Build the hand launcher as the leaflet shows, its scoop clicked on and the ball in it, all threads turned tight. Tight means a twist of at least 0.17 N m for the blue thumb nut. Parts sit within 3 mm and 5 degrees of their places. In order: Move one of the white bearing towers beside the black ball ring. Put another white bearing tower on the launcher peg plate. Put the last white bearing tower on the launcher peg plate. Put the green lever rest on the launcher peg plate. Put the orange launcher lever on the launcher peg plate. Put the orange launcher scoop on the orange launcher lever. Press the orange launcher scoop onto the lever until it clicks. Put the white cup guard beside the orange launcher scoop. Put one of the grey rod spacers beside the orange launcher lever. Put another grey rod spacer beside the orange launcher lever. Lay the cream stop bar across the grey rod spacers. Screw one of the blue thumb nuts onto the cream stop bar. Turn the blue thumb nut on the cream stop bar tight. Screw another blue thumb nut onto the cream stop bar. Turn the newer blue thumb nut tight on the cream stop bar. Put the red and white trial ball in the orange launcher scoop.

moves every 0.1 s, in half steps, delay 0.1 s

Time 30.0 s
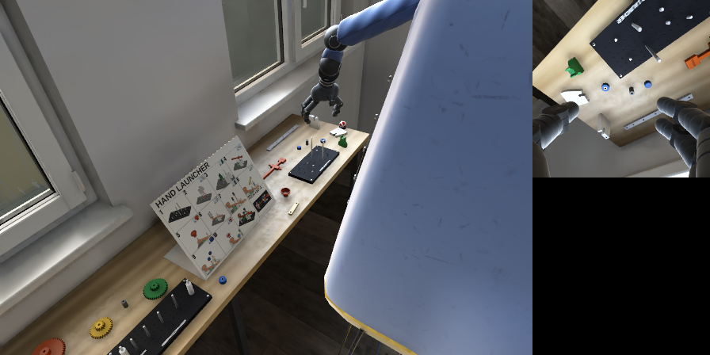C538 R545686593491594534404501473098t500434677i515554678m485556678e642550531

R531530540520448478500t500509500i500496500m500495500
R533530540512446476500t500509500m500496500
R533528542504446474500t500509500m500498500
R531526542494448474500t500501500i500496499m500496499
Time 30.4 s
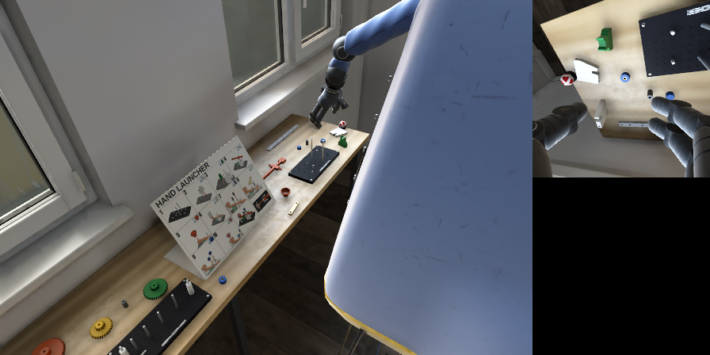C538 R552694603492590543425523438079t500445677i515547678m485548678e643552531

R531526542488448474500t500508499i500491499m500491499e456500517
R531526542482448476500t500502500i500499500m500499500
R529524542478448480500t500509499i500496500m500496500
R531526540476448482500t500500499i500505500m500505500
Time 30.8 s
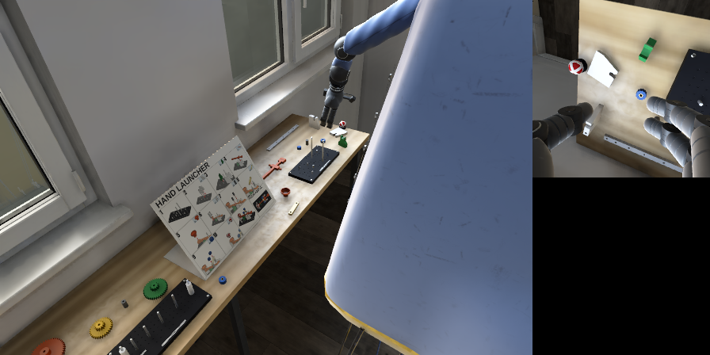C538 R559701613495595531461527412066t500452676i515542677m485541677e635552534

R531524542476448484500t500499500
R529524542476448486500t500497500i500504500e402540518
R527524538480450490500
R522524530484456492500e402552510
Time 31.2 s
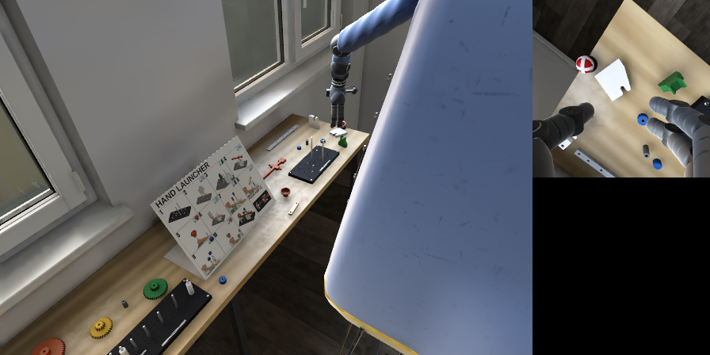C538 R565708622498599511502511401070t500453676i515546677m485545677e619557538

R518520522490466496500e420556507
R512518512494478498500e436552501
R508512504498490498500
R502504498500496498500
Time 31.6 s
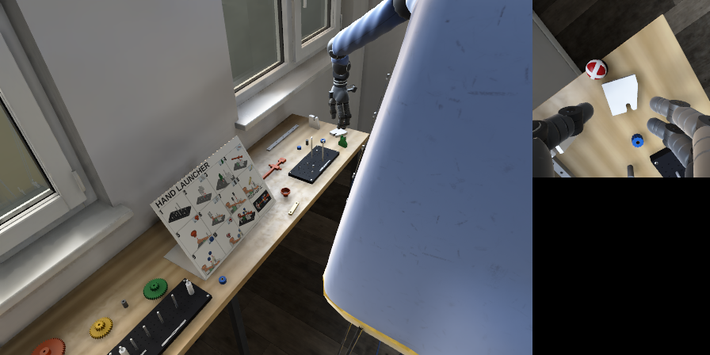C538 R569713628499600500529500404071t500452676i515546677m485546677e605565539

hold
hold
hold
hold
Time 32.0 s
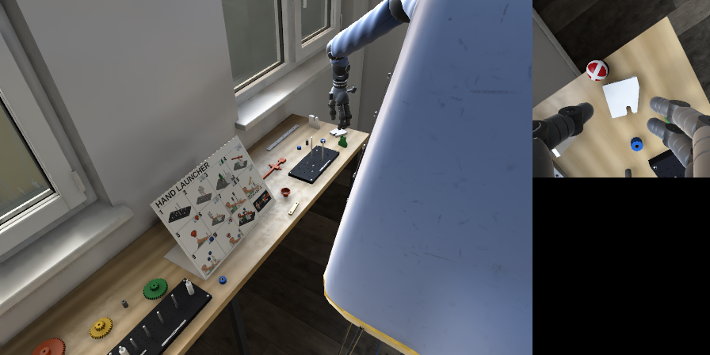C538 R569715628500600500531500405071t500452676i515546677m485546677e603566539

R500494496
R502492494
R502492494
hold
R500494496
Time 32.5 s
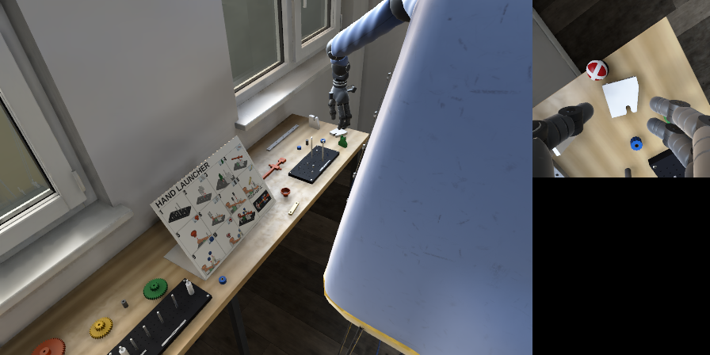C538 R569714628500600500531500405071t500452676i515546677m485546677e603566539

hold
R500500496
R500518494
R500534494
R500540494502498500500
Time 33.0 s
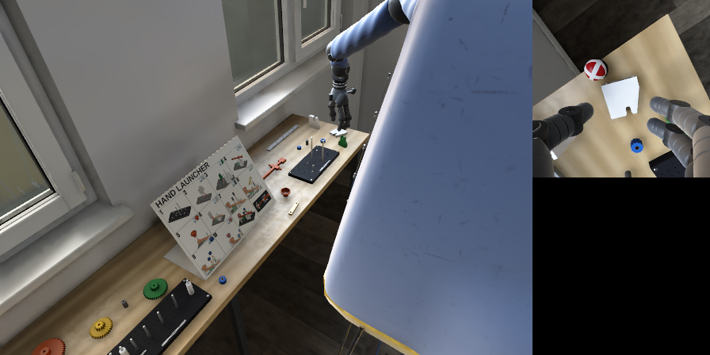C538 R569717628500600500531500405071t500452676i515546677m485546677e602567539

R500536496
R502524496
R500514496
R502508496
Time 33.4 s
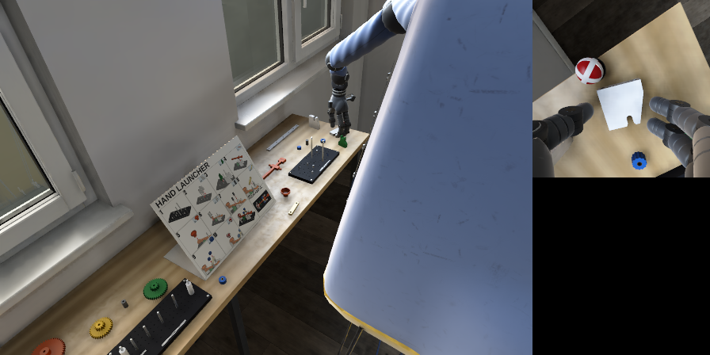C538 R569725628500600500532500405071t500452676i515546677m485546677e598574538

R502506496t500504495i500496495m500496495
R502508496t500503500i500498500m500498500
R500514496t500503495i500497494m500497494
R500516496t500504492i500496492m500496492
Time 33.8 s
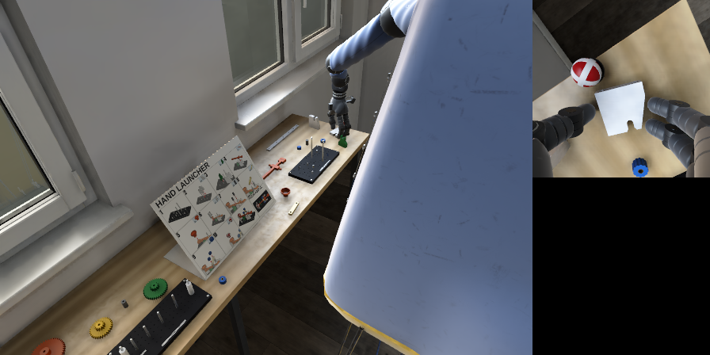C538 R569728628500600500531500405065t500455674i515543675m485544675e597576537

R500520496t500503493m500496493
R500518494t500505493i500496493m500496493
R502514492i500496492m500496492
Rt500505497i500496493m500495493
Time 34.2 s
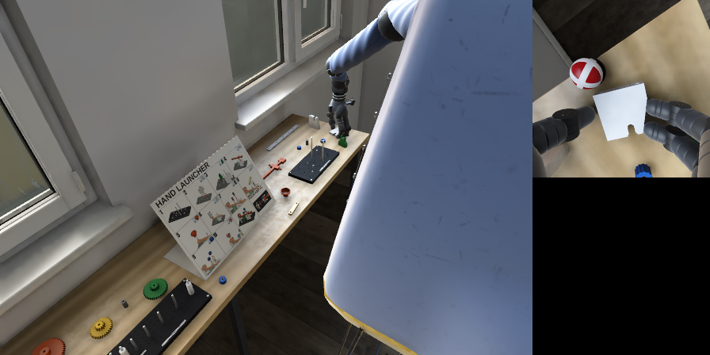C538 R569730628500600502531502405058t500457665i515538665m485538666e595579537

Rt500505497i500496496m500495496
Rt500505497i500495499m500495499
Ri500495500m500495500
Rt500501504i500499500m500499500
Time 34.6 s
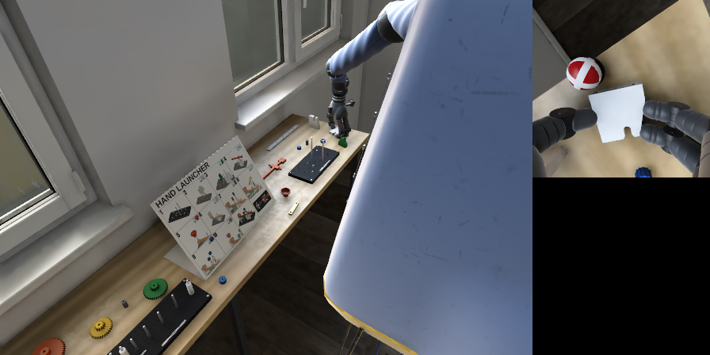C538 R569732628500600502532502405049t500461660i515533660m485533660e595580537

R502496492t500503504i500499499m500499499
R502486492t500506503i500498499m500498499
R502480492t500506500i500497498m500497498
R502470496t500507498i500495499m500495499
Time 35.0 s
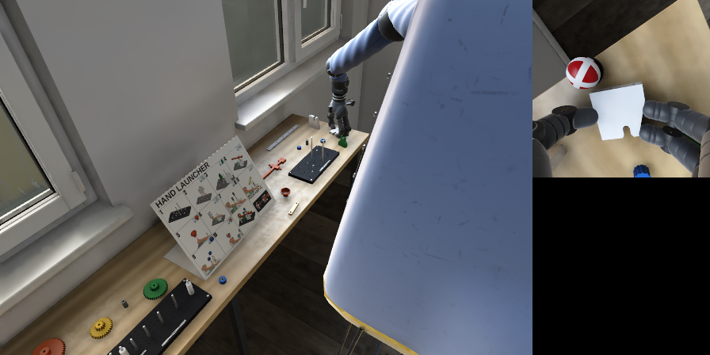C538 R569730628500600501532501405047t500462664i515533660m485532660e595579537

R500468496t500506495i500495499
R500476496
Ri500495499
hold
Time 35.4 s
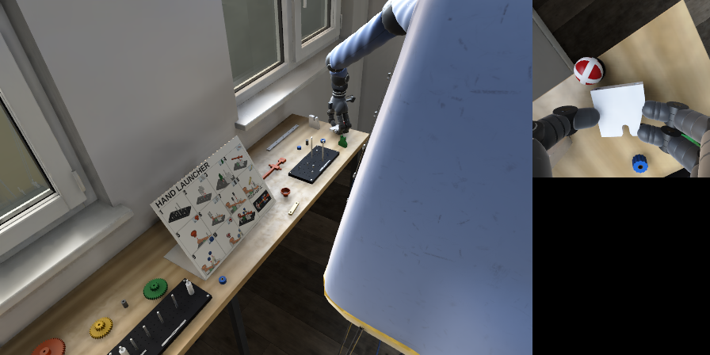C538 R569726628500600501532501405045t500463662i515532660m485530660e598575538

hold
R504488496
R506480494500502502500
R512478492506508512500
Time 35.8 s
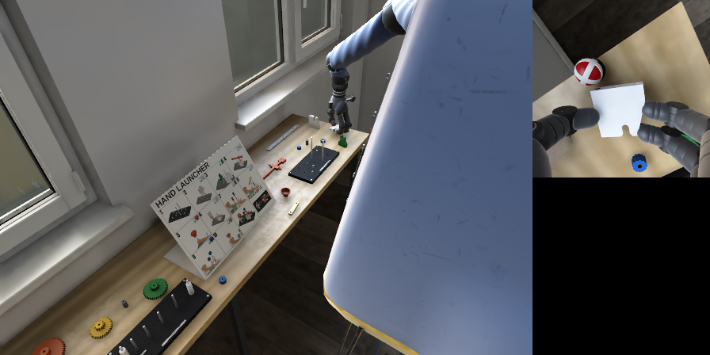C538 R569725628500600500531500405045t500463661i515532660m485530660e598574538

R514480492514518522500
R522482492518526532500e622478482
R520482492521528538500e624482474
R522482492521530542500
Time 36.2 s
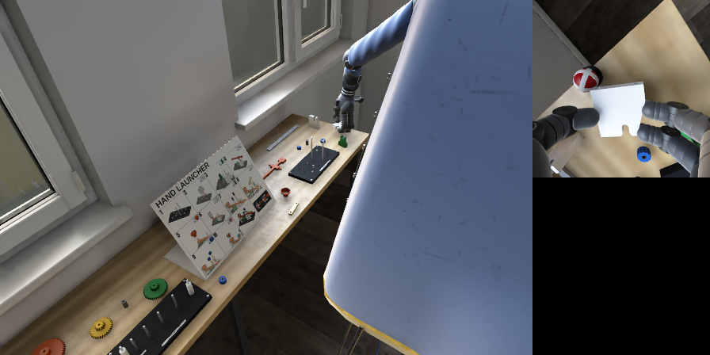C538 R573722627483598512515515402045t500463661i515532660m485530660e620568536

R522482490519534546500
R524480490515536548500
R526480490513534550500
R526484492509530550500
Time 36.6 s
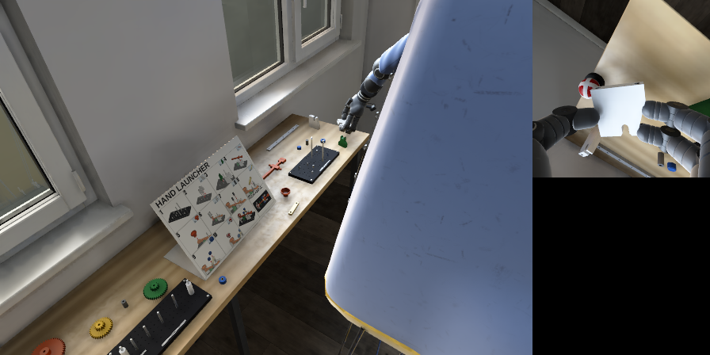C538 R576719625459586531483526405045t500463661i515532660m485530660e645564528

R526488492505524550500
R520490492503518550500
R518492492501514548500
R516494492501510544500
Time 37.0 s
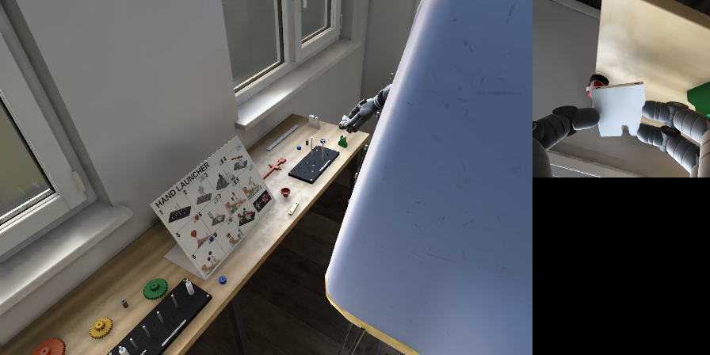C538 R581717625439567541459517411045t500463661i515532660m485530660e653567524

R516494492503508542500
R516496492503508542500
R514498492503506542500
R512498492503506540500
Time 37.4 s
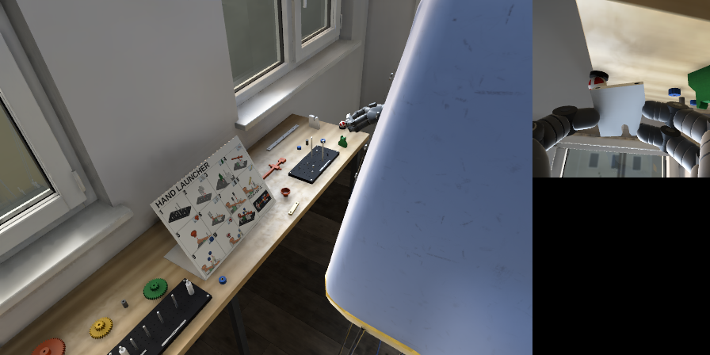C538 R584715624424547546450503414045t500463661i515532660m485530660e652579522

R512500490501504536500
R512500492501502534500
R508498492503502534500
R504498490502502528500
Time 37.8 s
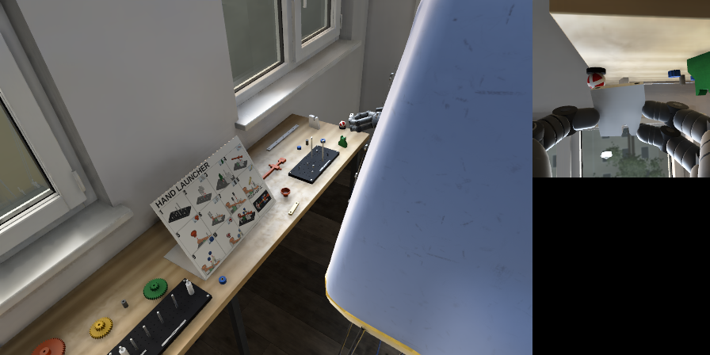C538 R586715624416526547449489415045t500463661i515532660m485530660e647602515

R506498488502502518500
R502496490502502512500e453604447
R496494490502502512500e451594449
R502494490502502512500e445590451
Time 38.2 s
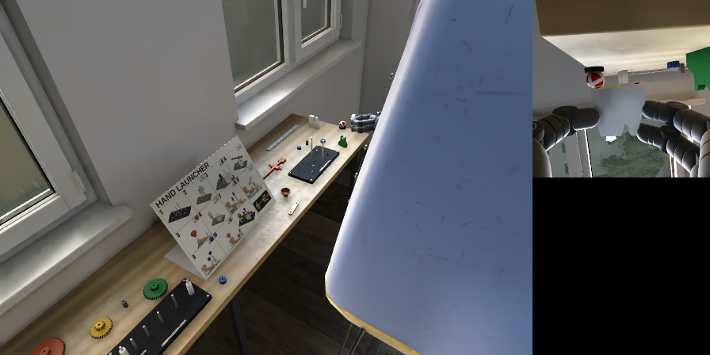C538 R587716624413515547450483415045t500463661i515532660m485530660e640624505

R506498488500504510500e449574459
R504496488500504510500e464548471
R500496490502502510500e478530480
R504508490e482524484
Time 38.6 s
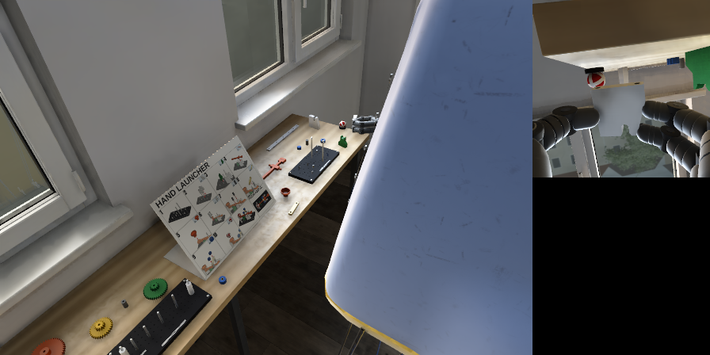C538 R588717623413509549451479416045t500463661i515532660m485530660e631637497

R504514492500500502500
R500506494
hold
hold
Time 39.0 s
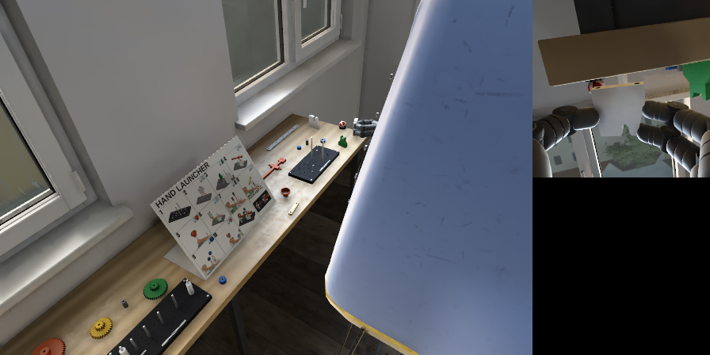C538 R589721622413507548452478415045t500463661i515532660m485530660e629641495

hold
R500492494
R498496494504500500500
R498500494506500500500m500499500e490506498
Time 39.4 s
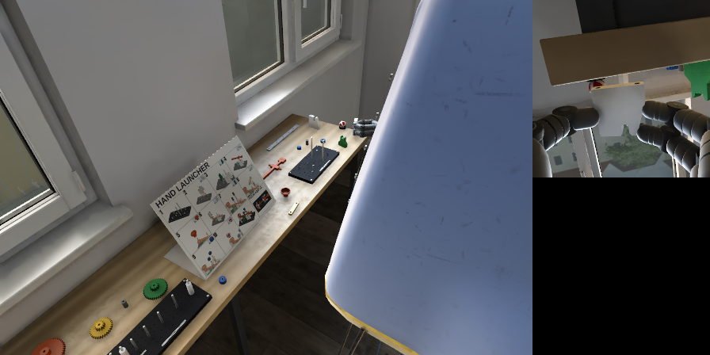C538 R589721623413507548451478415045t500463661i515532660m485530660e629641495

R498498494e502502498
R500496494e506498500
Re504498500
R498494494e502498500
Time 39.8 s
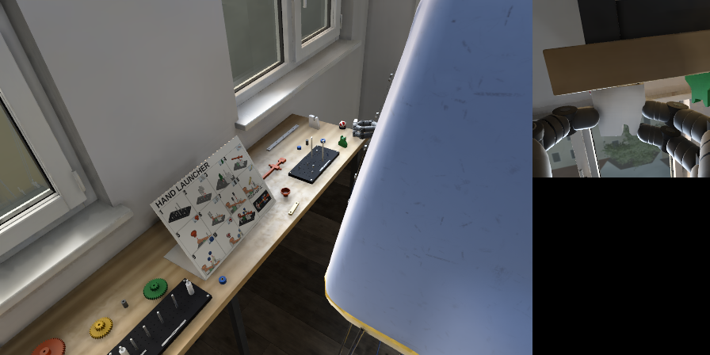C538 R589722622413506548452480415045t500463661i515532660m485530660e630641494

R498496496e500500500
hold
R500494494
R500496494
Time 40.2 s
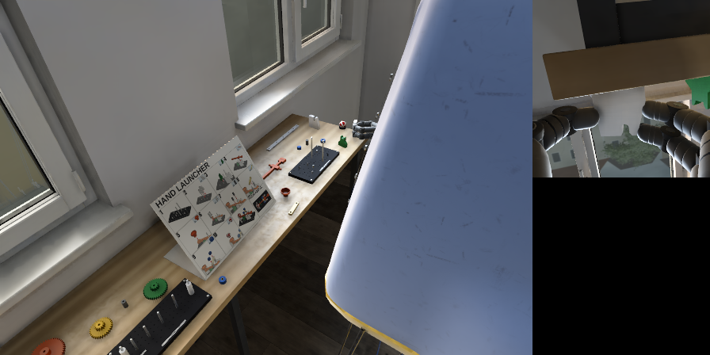C538 R589723623413506548451480415045t500463661i515532660m485530660e633640494

hold
R498496494
R500496494
R500496494
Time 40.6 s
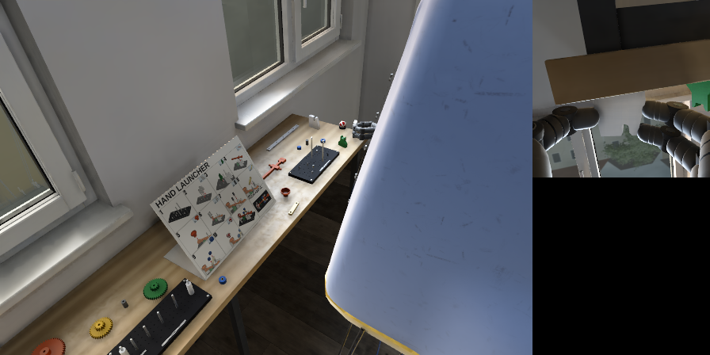C538 R589724622413506548451480415045t500463661i515532660m485530660e632641494

R498492494
hold
hold
R500492494
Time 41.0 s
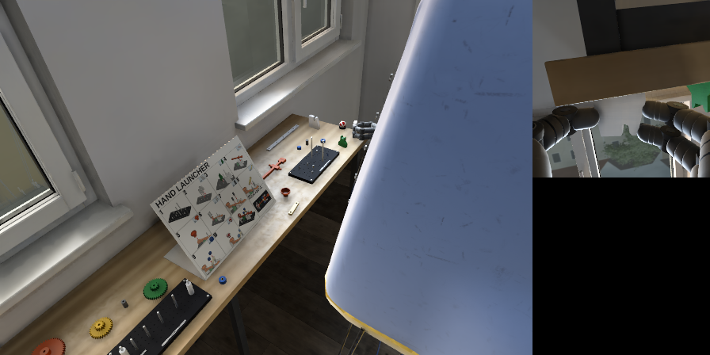C538 R589724622413506549451480415045t500463661i515532660m485530660e631641494

hold
hold
Rt500506497i500496500
Rt500503499i500498500m500499500
Rt500500501i500500499m500501500
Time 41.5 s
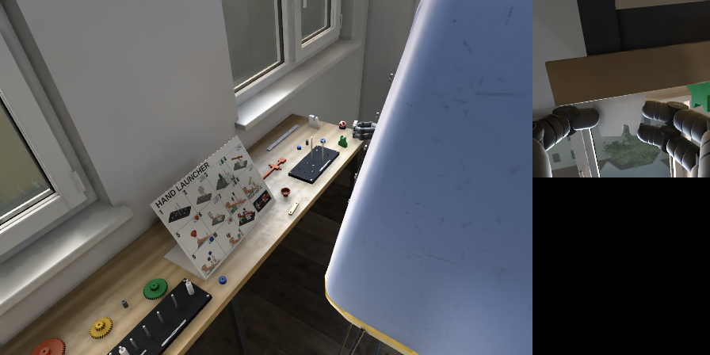C538 R589724622413506548451480415045t500463661i515532660m485530660e631641494

Rt500498503i500501499m500502500
Rt500497505i500503502m500503500
Rt500495507i500504505m500504501
R500490496t500492512i500512516m500514516
